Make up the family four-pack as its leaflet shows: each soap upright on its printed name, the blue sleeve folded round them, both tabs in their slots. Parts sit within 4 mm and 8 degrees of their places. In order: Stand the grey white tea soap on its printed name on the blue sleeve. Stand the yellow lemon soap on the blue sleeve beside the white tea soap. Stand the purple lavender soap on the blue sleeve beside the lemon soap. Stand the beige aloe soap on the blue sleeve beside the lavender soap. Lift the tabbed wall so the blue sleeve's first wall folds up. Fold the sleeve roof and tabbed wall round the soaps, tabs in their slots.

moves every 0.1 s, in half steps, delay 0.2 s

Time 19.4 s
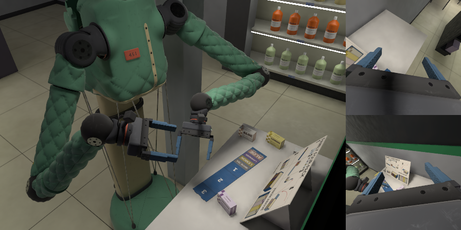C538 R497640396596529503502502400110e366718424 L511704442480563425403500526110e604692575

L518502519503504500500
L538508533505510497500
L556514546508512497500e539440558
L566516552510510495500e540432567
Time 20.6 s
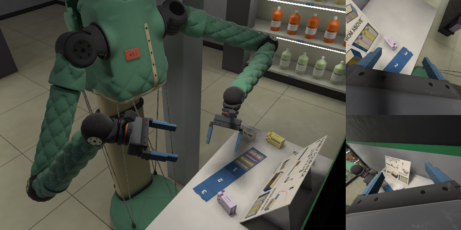C538 R498640396596529503502502400110e366718424 L548715467472577442409498541110e618660614

L593526555511504502500e499456550
L591528550509504502500e497462543
L594528550507502504500
L591528548507502504500
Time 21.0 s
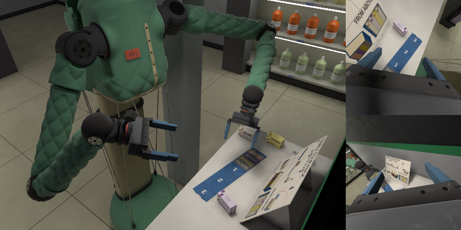C538 R498640396596529503502502400110e366718424 L566720477470580448410494543110e617652625

L595530546505502504500
L595532543503502503500
L598532543502504501500
L598530540500504503500
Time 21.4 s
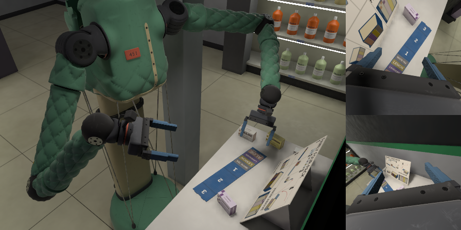C538 R498640396596529503502502400110e366718424 L589728488466581452411489544110e615646636

L598532537497504503500
L596532533496506502500e501506496
L596532530494506500500
L600532526492508501500
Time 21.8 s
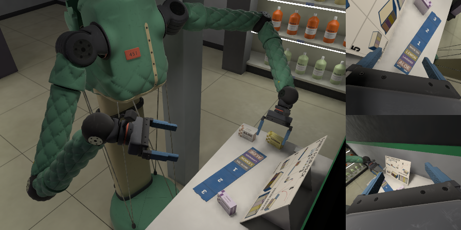C538 R498640396596529503502502400110e366718424 L610735497462580453413487547110e614645639

L599534523489508501500
L595532519487508502500
L589530517486506501500
L580526511484506500500
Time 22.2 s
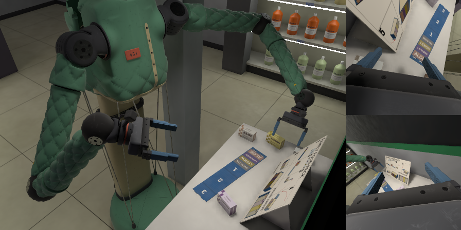C538 R498640396596529503502502400110e366718424 L629742501459577450416489552110e614648638

L569524507483506498500
L563520504484504497500
L550518501487502497500
L538514499489502498500
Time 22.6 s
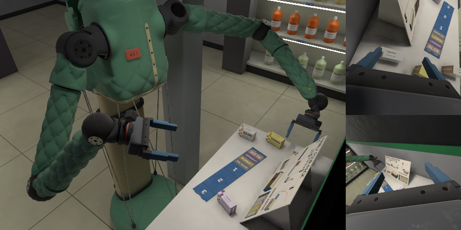C538 R498640396596529503502502400110e366718424 L649749504455569443419495558110e613657633

L520506496
hold
hold
hold
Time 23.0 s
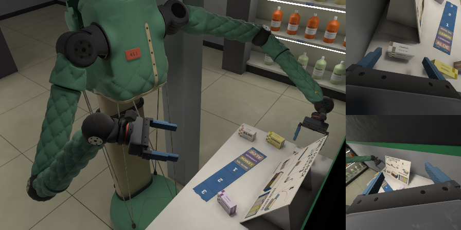C538 R498640396596529503502502400110e366718424 L656752503455566440419499559110e613660630

hold
L499496502
hold
hold
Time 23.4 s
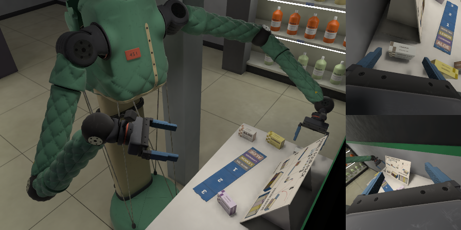C538 R498640396596529503502502400110e366718424 L656752503455566440419500559110e613660630

hold
hold
L494494500
hold
hold
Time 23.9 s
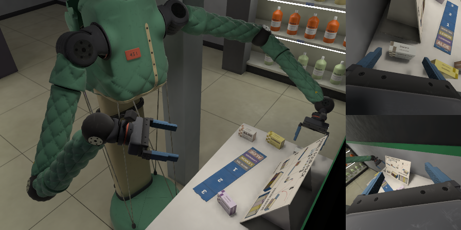C538 R498640396596529503502502400110e366718424 L656752503455566440419500559110e613660630

L497496500
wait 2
L491512492498500499500
L486528483
L481540476e500532460
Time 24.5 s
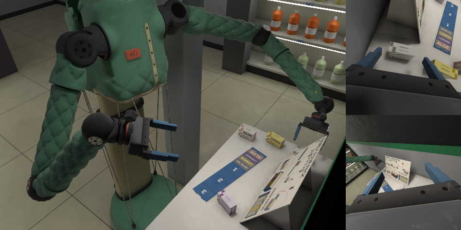C538 R498640396596529503502502400110e366718424 L655753503456566439419500559110e613661629

L480542472e500532457
L481538476e500532460
L483532480500498500500e499528467
L489522485
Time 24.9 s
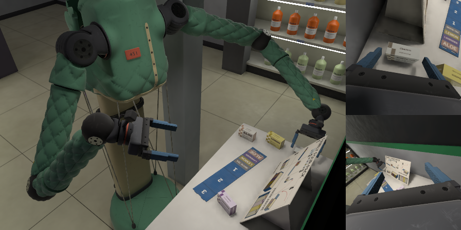C538 R498640396596529503502502400110e366718424 L652762498455566439419500559110e613666624

L491516489
hold
L496500499
hold
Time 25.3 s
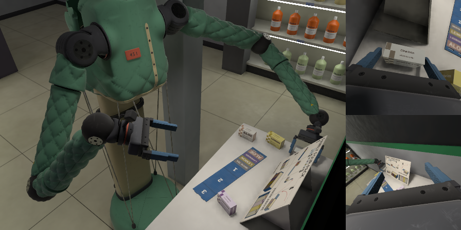C538 R498640396596529503502502400110e366718424 L650767495456566439419500559110e612669621

L497496500500500500466
hold
hold
hold
hold
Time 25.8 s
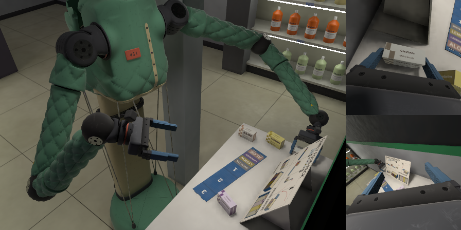C538 R498640396596529503502502400110e366718424 L650766495456566439419500559087e612669621

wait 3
L502476507
L504456514
L502436525498502499500
L491430535
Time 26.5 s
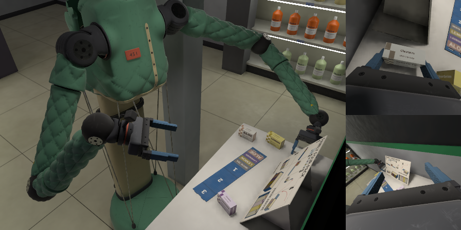C538 R498640396596529503502502400110e366718424 L651764496456566439419500558086e613666624

L471438554500504500500
L449456567500506500500
L434468575499506502500
L429474576499506502500
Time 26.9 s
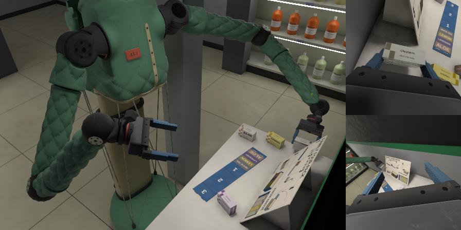C538 R498640396596529503502502400110e366718424 L647752505455566440420501560086e612656637

L421478569500508500500
L414480563500510500500
L405482548500510503500
L400484532500512503500
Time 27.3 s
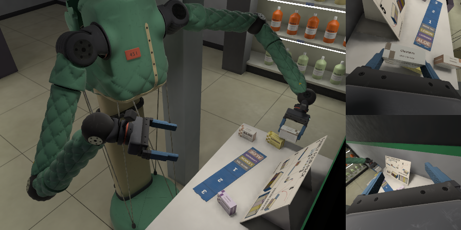C538 R498640396596529503502502400110e366718424 L632747520453566442423501564086e607646651

L396488510500512500500e496486510
L396494492500512500500e503496497
L399498467500512500500
L410502451500510500500
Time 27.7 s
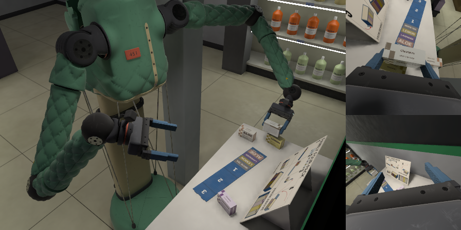C538 R498640396596529503502502400110e366718424 L615745526448566445428500569086e606641656

L416506435500510500500
L427506428500508500500
L438506428500506500500
L445506429500506500500
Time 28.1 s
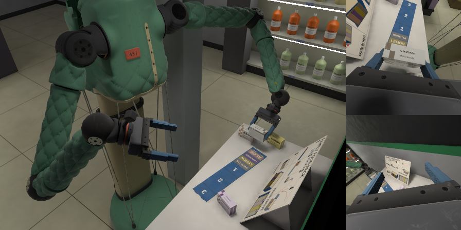C538 R498640396596529503502502400110e366718424 L593746514444566450434500575086e608648649

L455506437500506500500
L462506446
L470504455498502499500e511528454
L475500465498504499500
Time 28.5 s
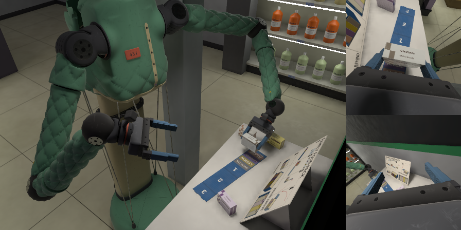C538 R498640396596529503502502400110e366718424 L583748500441566453437500578086e610658639

L485498481500502500500
L492498493
hold
hold
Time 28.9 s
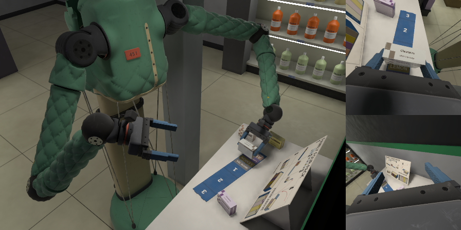C538 R498640396596529503502502400110e366718424 L579749494441566453438500579086e611660635

hold
hold
hold
L493516496
L488536492
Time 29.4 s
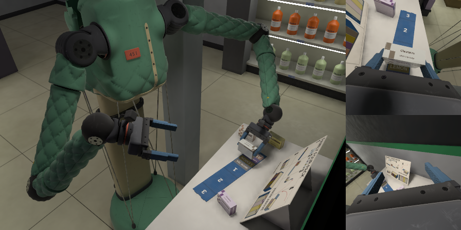C538 R498640396596529503502502400110e366718424 L579749494441566453438500579086e611660634

L484548491
L484548488
L487544491
L488532492
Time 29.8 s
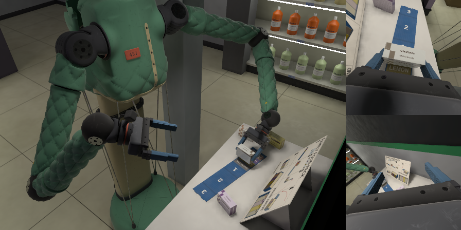C538 R498640396596529503502502400110e366718424 L577759492441566453438500579086e610666631

L491524495
L491516498
L494508500
L497500500500500500518
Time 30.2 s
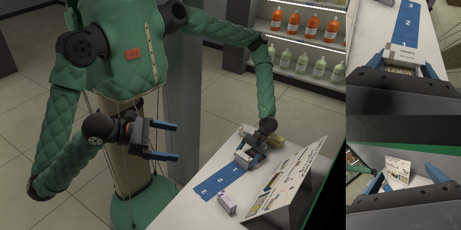C538 R498640396596529503502502400110e366718424 L575765491441566453438500579086e610669629

hold
hold
hold
hold
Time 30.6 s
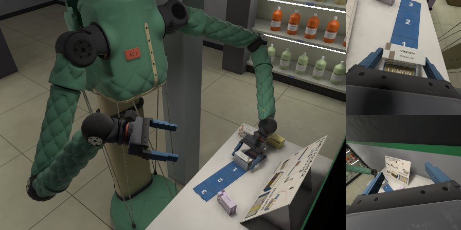C538 R498640396596529503502502400110e366718424 L575766491441565453438500579104e609670628

hold
L502474504496502502500
L508450507489504504500
L512428511489506501500
L511422509490502496500
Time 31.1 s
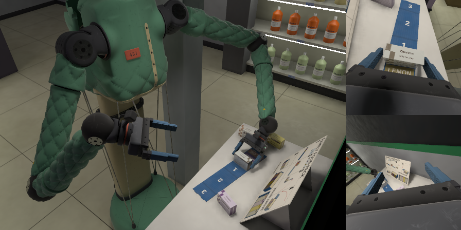C538 R498640396596529503502502400110e366718424 L576761491439563452439502579104e609668631

L520434496492490501500
L524458481493476508500e501490508
L525476474494470513500e499500504
L524480476494466513500
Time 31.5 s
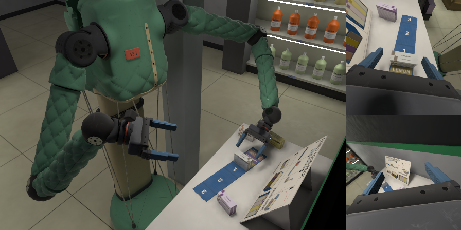C538 R498640396596529503502502400110e366718424 L580749490442559444434506575104e610663636

L524484478495466514500
L523484483495466514500
L524486484495464514500
L523486486497464516500
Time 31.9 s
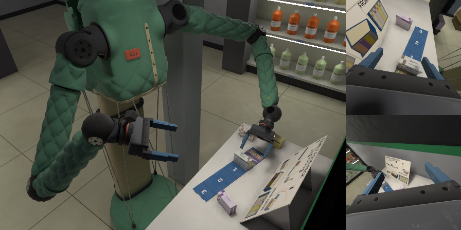C538 R498640396596529503502502400110e366718424 L586746486452551429417500556104e608663639

L525486487497466516500
L523488488498466514500
L522490490498464514500
L522488493500464516500
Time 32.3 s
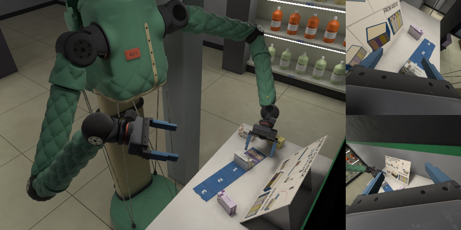C538 R498640396596529503502502400110e366718424 L592743483466545418406491534104e607663642

L522490496500464516500
L522490496501466514500
L520494499501466514500
L521492500502464515500
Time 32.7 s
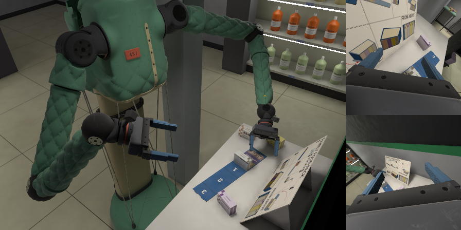C538 R498640396596529503502502400110e366718424 L596742481481543412403481512104e606662643

L520494501502466515500
L521494503502466515503
L519498506504466514500
L518496507504466514500
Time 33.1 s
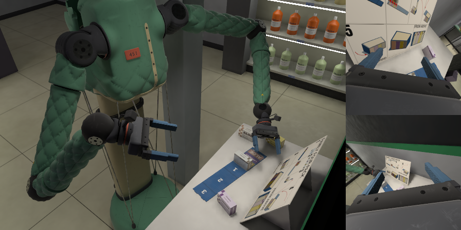C538 R498640396596529503502502400110e366718424 L601741481499543410406470487104e609657642

L519498509505466515500
L518498510505466515500
L516500512507466514500
L517500514507464514500
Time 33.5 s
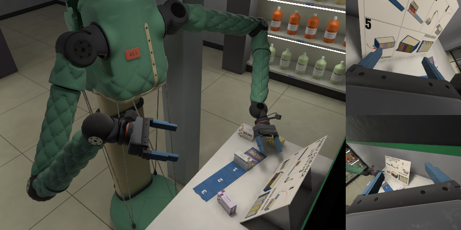C538 R498640396596529503502502400110e366718424 L606741483518548414418459460107e611653640

L515502516507464514500
L514502515507468514500
L508500509505480507500
hold
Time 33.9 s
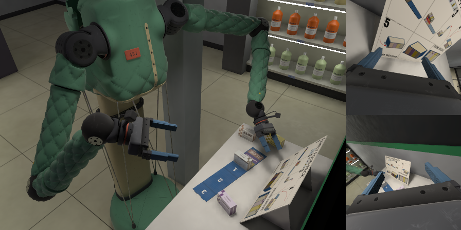C538 R498640396596529503502502400110e366718424 L610742486533554423435454439107e612653638

hold
hold
L503498508503486505500
L510502516506472511500
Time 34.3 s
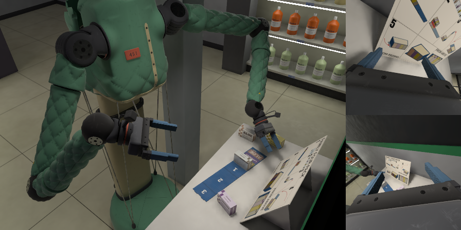C538 R498640396596529503502502400110e366718424 L611742487536555425437454437107e612653638

L511504520508466512500
L512504523509464511500
L512504526511464512500
L512504526511466512500
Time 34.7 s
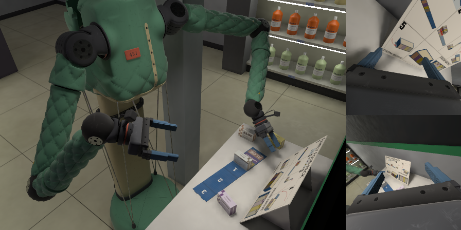C538 R498640396596529503502502400110e366718424 L614744491547562437457454422107e612655636

L510504528511464509500
L509506529512464508500
L509506529513464509500
L509506529513466509500
